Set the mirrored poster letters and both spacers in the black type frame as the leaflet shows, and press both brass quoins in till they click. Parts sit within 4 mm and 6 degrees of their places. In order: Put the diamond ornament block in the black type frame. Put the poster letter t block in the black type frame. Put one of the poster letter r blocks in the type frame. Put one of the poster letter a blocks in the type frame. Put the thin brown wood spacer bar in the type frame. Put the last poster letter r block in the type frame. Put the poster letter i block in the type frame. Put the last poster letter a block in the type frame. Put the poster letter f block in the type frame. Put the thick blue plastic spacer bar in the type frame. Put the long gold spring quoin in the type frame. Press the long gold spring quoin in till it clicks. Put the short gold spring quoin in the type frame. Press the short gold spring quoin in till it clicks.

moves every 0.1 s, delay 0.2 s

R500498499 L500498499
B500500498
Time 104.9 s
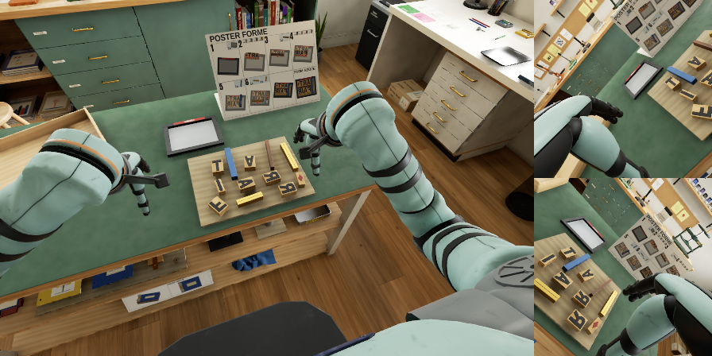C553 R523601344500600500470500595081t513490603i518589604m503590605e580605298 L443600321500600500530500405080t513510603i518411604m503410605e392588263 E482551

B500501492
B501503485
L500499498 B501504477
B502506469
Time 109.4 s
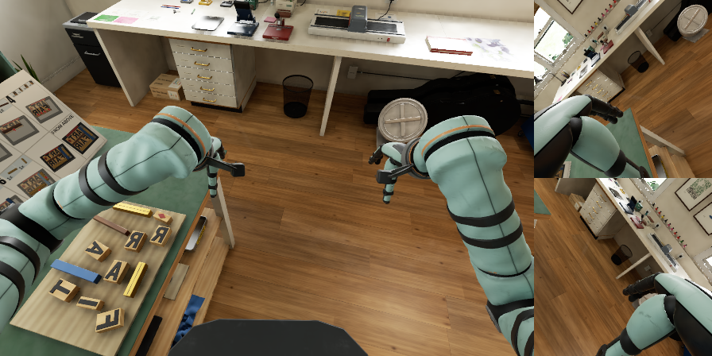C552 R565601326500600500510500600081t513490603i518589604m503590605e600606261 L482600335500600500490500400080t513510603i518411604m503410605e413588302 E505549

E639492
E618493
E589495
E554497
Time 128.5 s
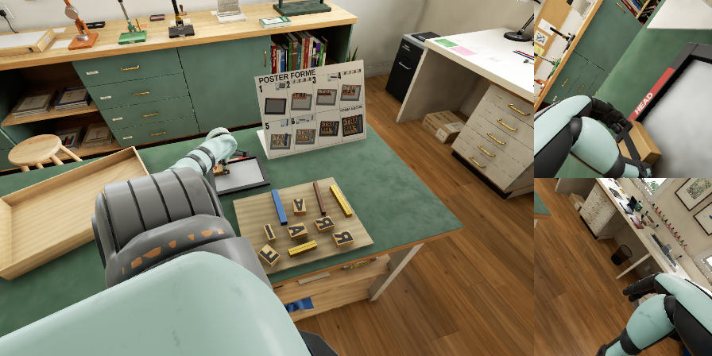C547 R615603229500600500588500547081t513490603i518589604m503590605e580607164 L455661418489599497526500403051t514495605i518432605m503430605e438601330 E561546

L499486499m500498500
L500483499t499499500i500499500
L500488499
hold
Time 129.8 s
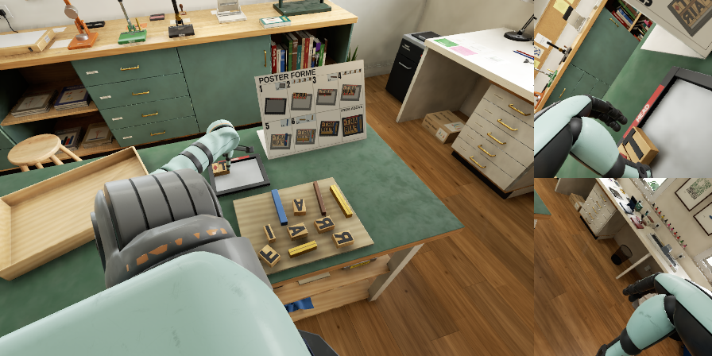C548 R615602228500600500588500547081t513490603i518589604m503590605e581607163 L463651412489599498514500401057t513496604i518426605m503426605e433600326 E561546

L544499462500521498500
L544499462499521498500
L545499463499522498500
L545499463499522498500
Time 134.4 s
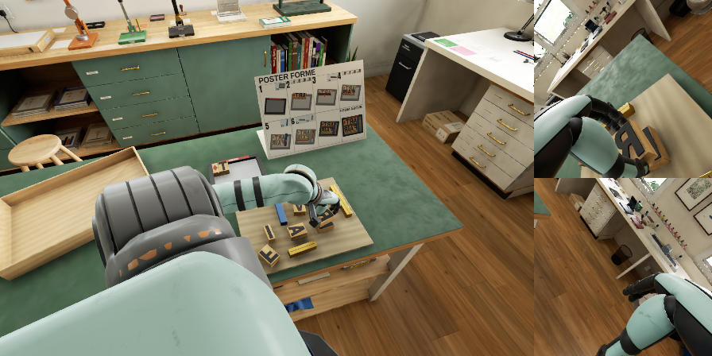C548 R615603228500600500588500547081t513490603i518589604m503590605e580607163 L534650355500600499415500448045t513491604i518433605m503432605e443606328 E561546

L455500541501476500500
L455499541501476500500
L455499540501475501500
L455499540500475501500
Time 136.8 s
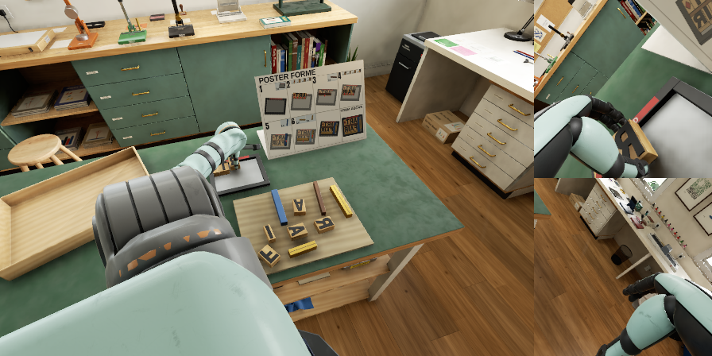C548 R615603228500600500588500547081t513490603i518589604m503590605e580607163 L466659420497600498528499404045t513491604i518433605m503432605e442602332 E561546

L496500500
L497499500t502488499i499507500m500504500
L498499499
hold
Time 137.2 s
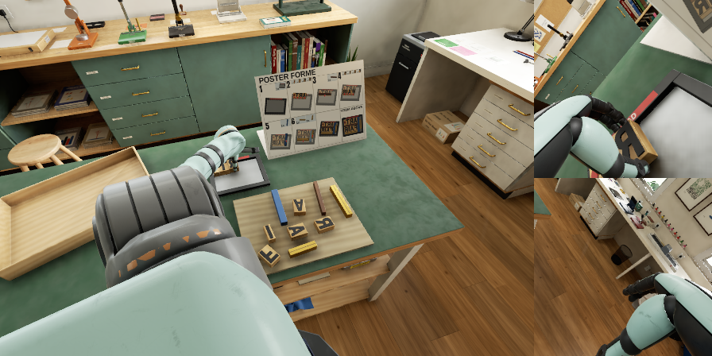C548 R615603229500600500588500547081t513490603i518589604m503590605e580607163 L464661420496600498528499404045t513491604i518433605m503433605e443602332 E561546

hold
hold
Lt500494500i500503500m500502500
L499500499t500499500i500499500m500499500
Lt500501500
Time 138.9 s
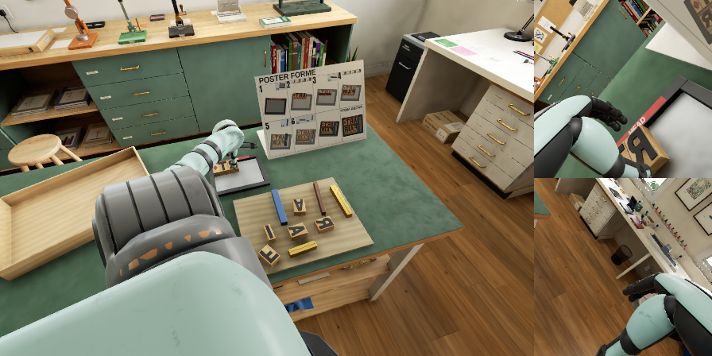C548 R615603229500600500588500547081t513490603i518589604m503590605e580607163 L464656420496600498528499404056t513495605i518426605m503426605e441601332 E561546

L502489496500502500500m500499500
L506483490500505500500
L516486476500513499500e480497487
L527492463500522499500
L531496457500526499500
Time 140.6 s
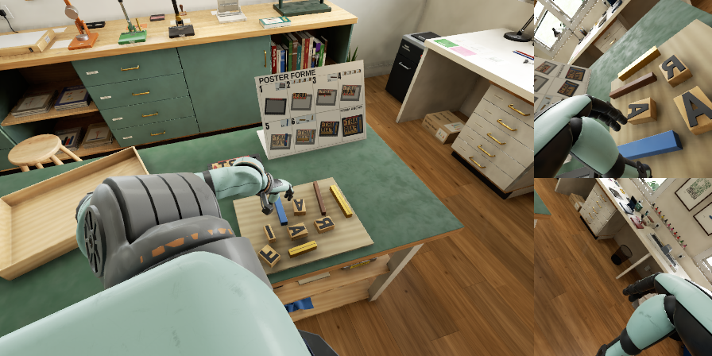C547 R615603229500600500588500547081t513490603i518589604m503590605e580607164 L507651363498600501420499441057t513495605i518426605m503426605e422594320 E561546

L517498476499515499500
L509499486499508499500
L503499495499503499500
hold
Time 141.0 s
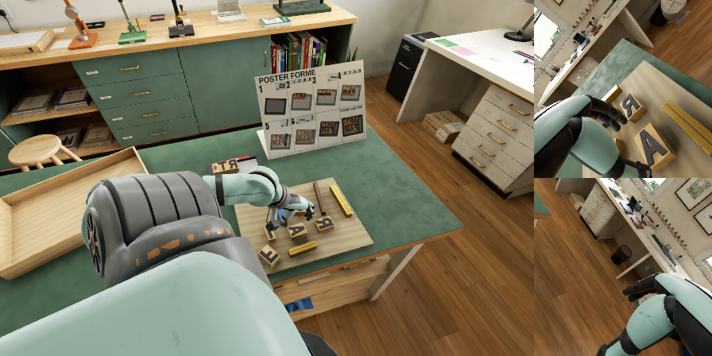C548 R615603229500600500588500547081t513490603i518589604m503590605e580607164 L517651349500600501406500467057t513495605i518426605m503426605e425593325 E561546

hold
L500505500
L500513500
L499516499
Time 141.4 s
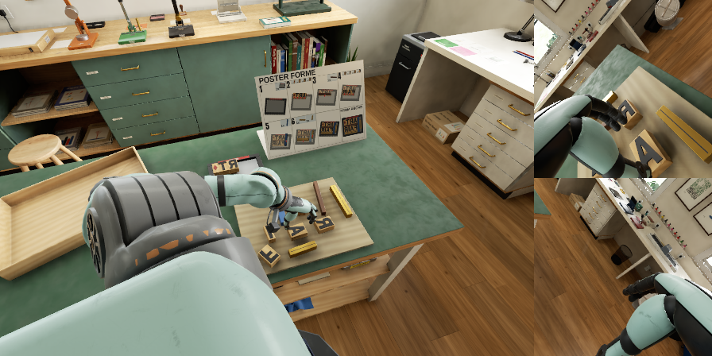C548 R615603229500600500588500547081t513490603i518589604m503590605e580607164 L518651348500600500405500470057t513495605i518426605m503426605e425593326 E561546

L499516499
L499512500
L500507500
hold
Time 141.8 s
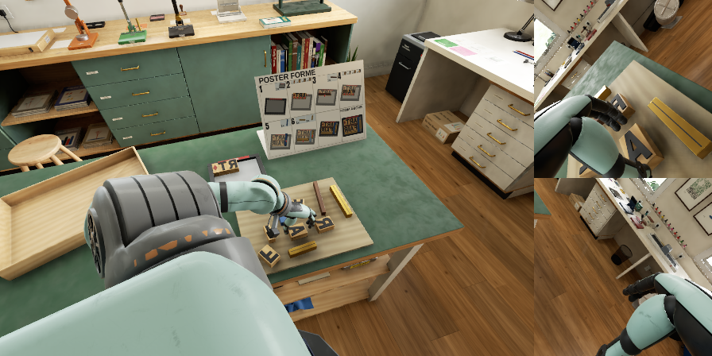C548 R615603229500600500588500547081t513490603i518589604m503590605e580607164 L518658348500600500405500470057t513495605i518426605m503426605e426596324 E561546

hold
hold
L499499499t500495500i500505500m500505500
hold
L500499499i500505500m500505500
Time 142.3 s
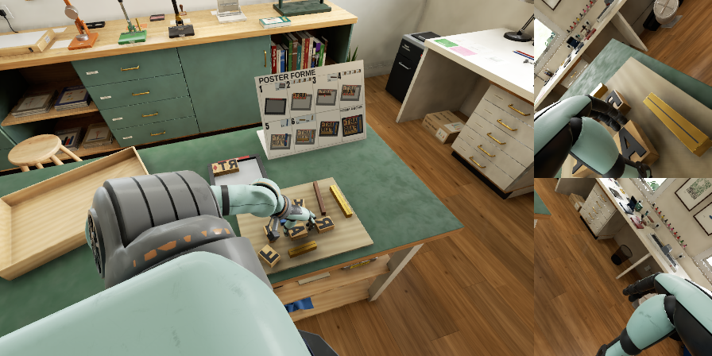C548 R615603229500600500588500547081t513490603i518589604m503590605e580607164 L518660348500600500405500470057t513495605i518426605m503426605e427597324 E561546

L500499499t500496500i500505500m500505500
Lt500501500i500502500m500505500
L499497499t500498500m500501500
L499490499t500493500i500503500
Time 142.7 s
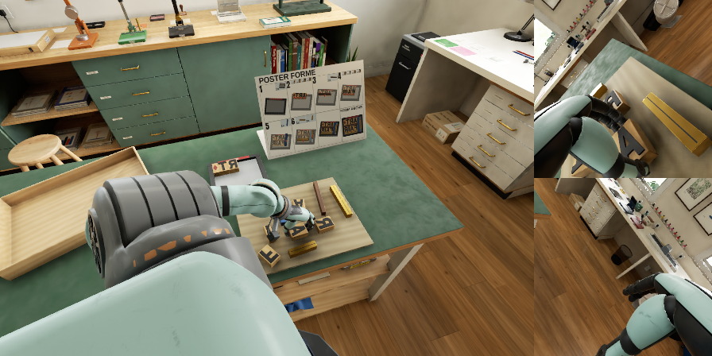C548 R615603229500600500588500547081t513490603i518589604m503590605e580607164 L518661348500600500405500469047t513492605i518432605m503432606e427597324 E561546

L499482501500499500500t501488499i500506499m500501499
L494477510500494500500t501488499m500503499
L487476520500488500500t501488499i500508499m500505499
L479485534500479500500
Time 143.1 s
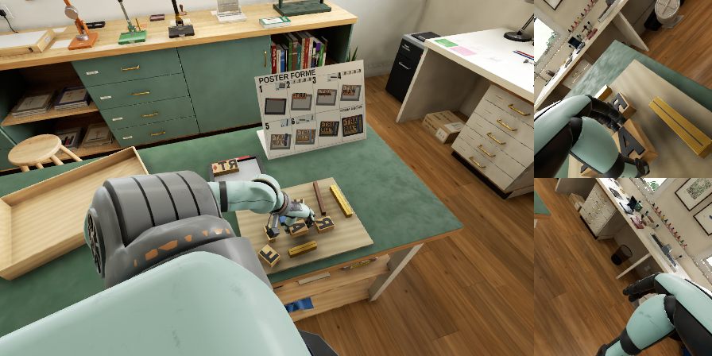C548 R615603229500600500588500547081t513490603i518589604m503590605e580607164 L517656349500600500405500468046t513490605i518432605m503431605e426595324 E561546

L473494545500473500500e495506488
L470498550500470500500t500489499
L469499551501469501500
L469499551501469501500
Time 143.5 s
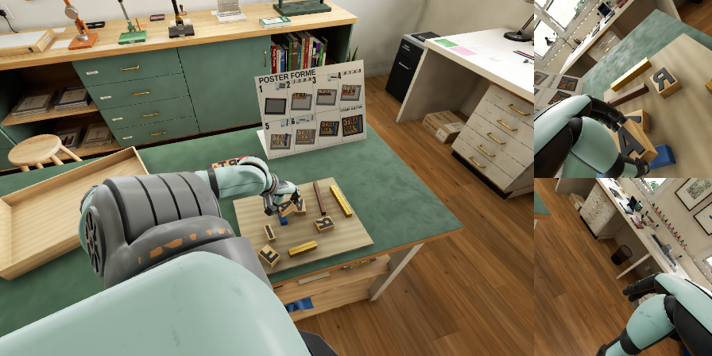C548 R615603229500600500588500547081t513490603i518589604m503590605e580607164 L508650365501600499421500438045t513490605i518432605m503432605e423593322 E561546

L469499550501469500500
L469499550501470501500
L469499550501470501500
L469498550501469501500
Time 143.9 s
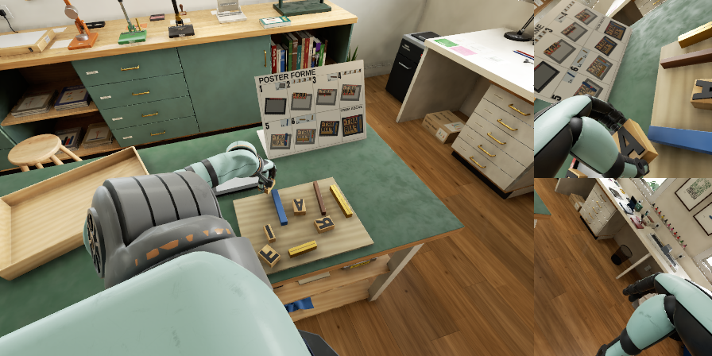C548 R615602229500600500588500547081t513490603i518589604m503590605e581607163 L496651385501600499453500412045t513490605i518432605m503432605e425598321 E561546

L470498550501469501500
L471499548501470501500
L474500543501473501500
L483504529501482501500
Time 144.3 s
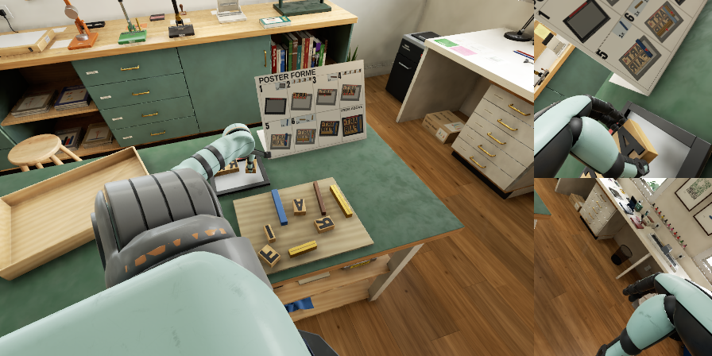C548 R615602229500600500588500547081t513490603i518589604m503590605e581607163 L481651411501600499503499400045t513490605i518432605m503432605e435601327 E561546

L491507514502491501500
L496505504502496501500
hold
hold
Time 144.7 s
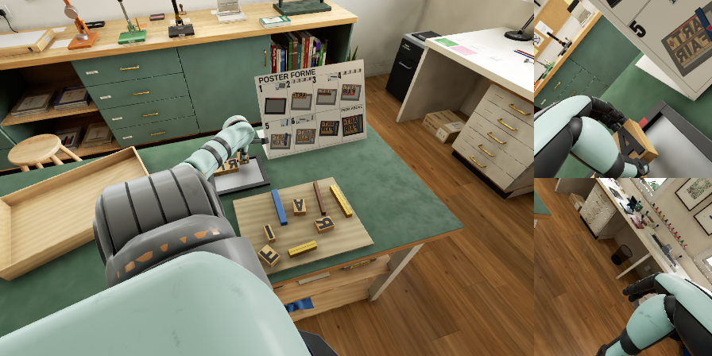C548 R615602228500600500588500547081t513490603i518589604m503590605e580607163 L474654422501600500526499403045t513490605i518432605m503432605e444601333 E561546

hold
L501503500499500502500
L501508500498500504500
L500511499499500503500
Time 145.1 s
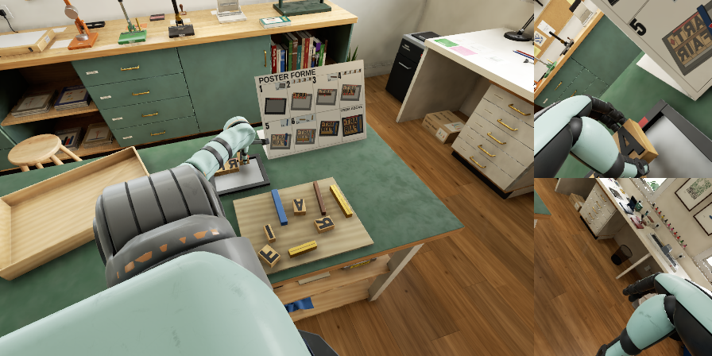C548 R615602229500600500588500547081t513490603i518589604m503590605e581607163 L474654422500600500526500404045t513490605i518432605m503432605e445602334 E561546

L499511499
L497508500
L496503500
L496501499
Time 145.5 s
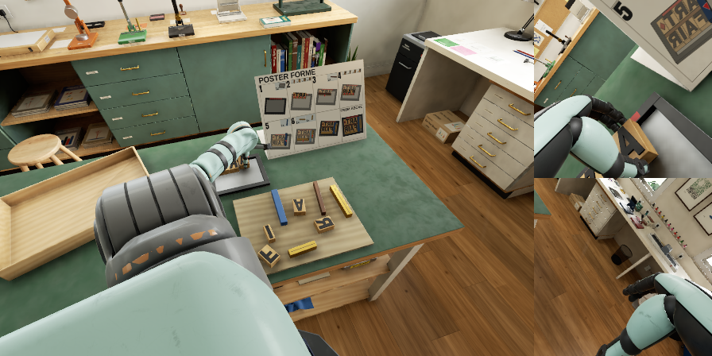C548 R615602228500600500588500547081t513490603i518589604m503590605e580607163 L474660422496600498526499404045t513490605i518432605m503432605e448602334 E561546

L497500499
hold
hold
Lt501491500i499505500m501503500
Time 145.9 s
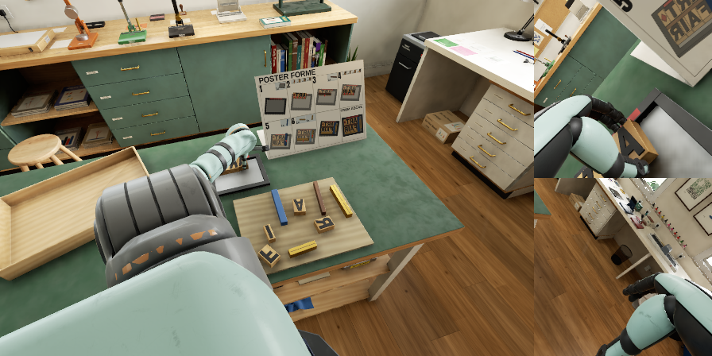C548 R615602229500600500588500547081t513490603i518589604m503590605e580607163 L473661423497600498526499404045t513491605i518433605m503432605e448602335 E561546

L499499499t500497500i500502500m500501500
Lt500501500i500499500m500499500
Lt500501500i500498500m500498500
Lt500501500i500498500m500498500
Lt500502500i500497500m500497500
L499496500t500503500i500496500m500496500
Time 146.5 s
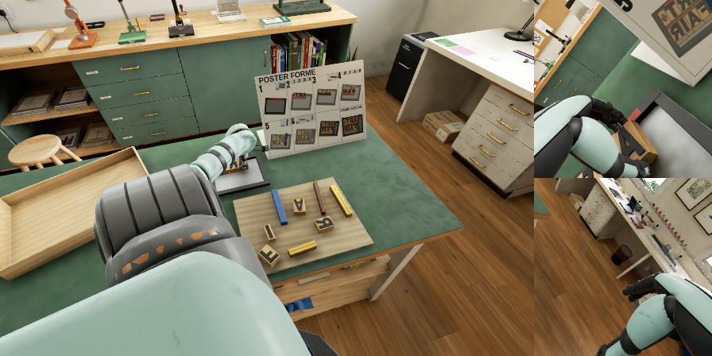C548 R615603229500600500588500547081t513490603i518589604m503590605e580607164 L473661423497600499526500404048t513493605i518432605m503431605e448602335 E561546

L500492500i500495500m499495500
L500486499t500501500i500497500m500497500
L499484498m500499500
L499488498
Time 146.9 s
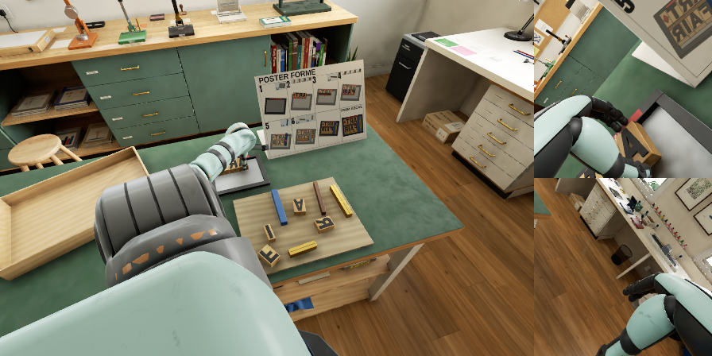C548 R615602228500600500588500547081t513490603i518589604m503590605e580607163 L473660423496600499526500404055t513495605i518428605m503427605e448602335 E561546

L500494499
hold
hold
L503489496500503500500t500498500i500504500m500503500
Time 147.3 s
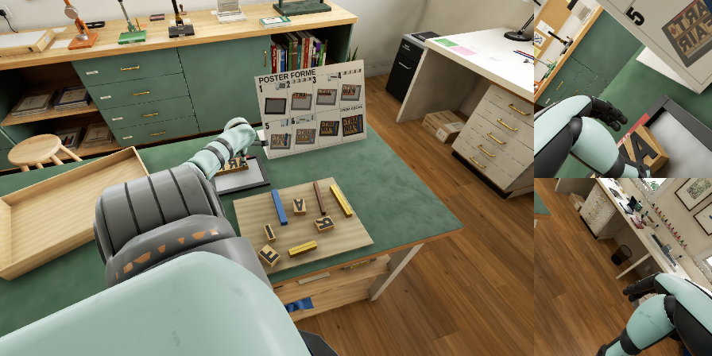C548 R615602229500600500588500547081t513490603i518589604m503590605e581607163 L473656423496600499526500404056t512495605i518427605m503426605e447601335 E561546

L510482492500507500500t500493500i500509500m500508500
L523485483500518499500t500489500i500513500m500512500
L537492474500529499500t500489500i500512500m500512500
L544497469500534499500t500490500i500510500m500511500e485495494
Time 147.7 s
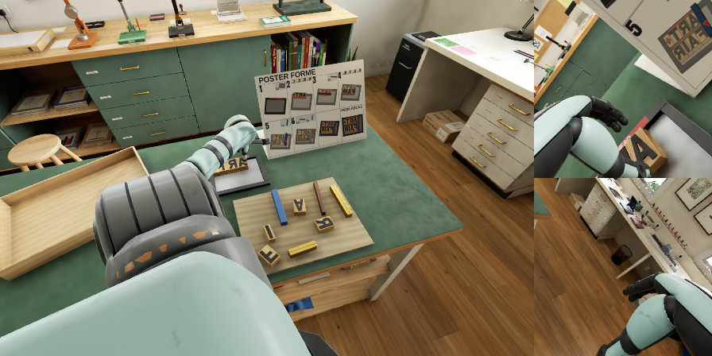C548 R615602228500600500588500547081t513490603i518589604m503590605e580607163 L475652421496600499522500402050t513493605i518431605m503429605e445601334 E561546

L545498469500535499500t500491500i500505500m500505500
L545498469499535499500t500496500i500503500m500504500
L545499469499536498500i499500500m500501500
L545499469499536498500t500496498i499503499m500503499
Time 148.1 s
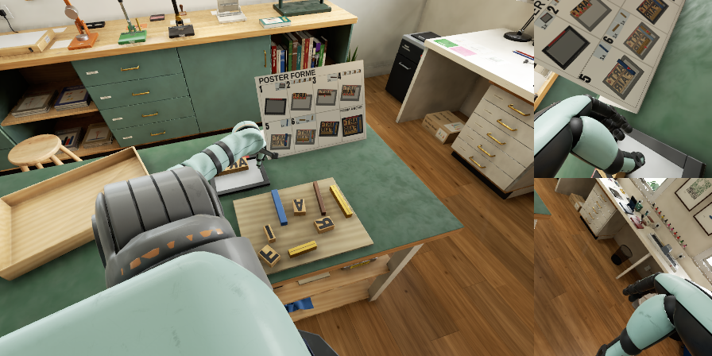C547 R615603229500600500588500547081t513490603i518589604m503590605e580607164 L493651409497600501474500403025t513480605i518444605m503443605e439600331 E561546

L545498469499535499500t500498500i500501500m500501500
L546497469499536499500t500496499i500502499m500502499
L545498470498536498500t501493498i500504499m500502499
L543498471498534498500t500501500i500499500m500499500e522499513
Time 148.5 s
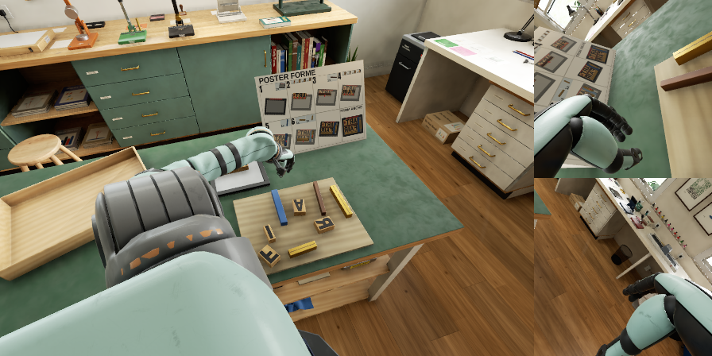C548 R615603229500600500588500547081t513490603i518589604m503590605e580607163 L513651396498600502428500430018t513477604i517446605m503445605e439596335 E561546

L540497473499531499500t500503501i500498501m500499501e525503511
L533497477499526499500
L524497483499520499500
L513498491499511499500
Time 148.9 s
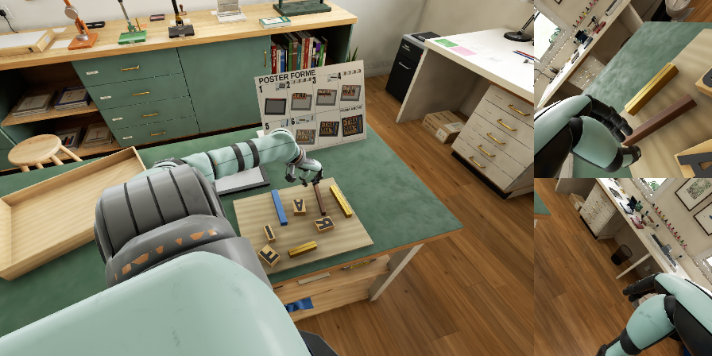C548 R615603229500600500588500547081t513490603i518589604m503590605e580607163 L532651383499600501403500475017t513475604i518446605m503445605e448596341 E561546

L504498496
L500498498500500500500
hold
hold
